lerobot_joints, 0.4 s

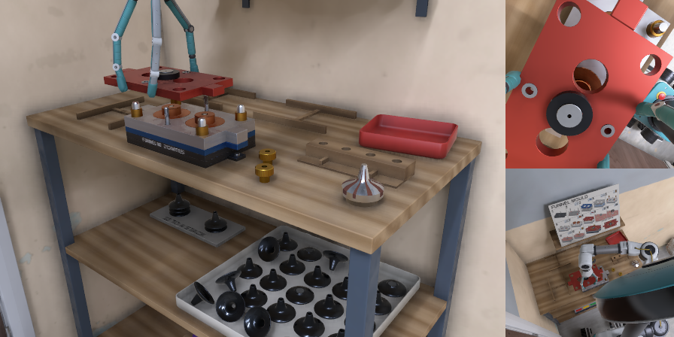R joints 114 18 -100 96 -73 84 68, 467 61 115, -4 -1 -100, -99 -14 4, 125, tips 0 -91 198, 34 44 203, -41 44 205. Torso joints 251. Base. Camera 12 -693 311, 62 68 -39, 74 -68 -2
{"j1.pos": 113.7, "j2.pos": 17.6, "j3.pos": -100.2, "j4.pos": 95.9, "j5.pos": -73.2, "j6.pos": 84.5, "j7.pos": 68.0, "grip.pos": 72, "thumb_x.pos": 0.0, "thumb_y.pos": -90.7, "thumb_z.pos": 198.0, "index_x.pos": 34.4, "index_y.pos": 44.0, "index_z.pos": 202.9, "middle_x.pos": -41.0, "middle_y.pos": 44.1, "middle_z.pos": 205.3, "t1.pos": 251.1, "forward.pos": 0.0, "left.pos": 0.0, "turn_left.pos": 0.0}

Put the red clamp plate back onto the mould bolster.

{"j1.pos": 114.1, "j2.pos": 24.8, "j3.pos": -101.0, "j4.pos": 100.6, "j5.pos": -74.5, "j6.pos": 84.8, "j7.pos": 65.5, "grip.pos": 63, "thumb_x.pos": 0.0, "thumb_y.pos": -40.2, "thumb_z.pos": 202.8, "index_x.pos": 13.5, "index_y.pos": 7.7, "index_z.pos": 199.7, "middle_x.pos": -23.1, "middle_y.pos": 15.0, "middle_z.pos": 204.4, "t1.pos": 248.5, "forward.pos": -0.1, "left.pos": 0.1, "turn_left.pos": 0.0}
